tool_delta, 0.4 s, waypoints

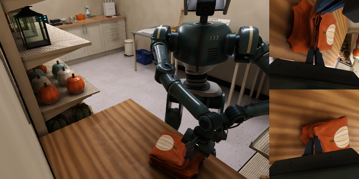R 186 629 533, -26 96 11, -79 -27 54, 6. L 243 633 636, -67 74 11, -63 -63 45, 6. Base. Camera 1551, -3 49 87, 100 6 0

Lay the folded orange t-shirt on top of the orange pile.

R497485510506503500494 L497482503506500502494 B500500500
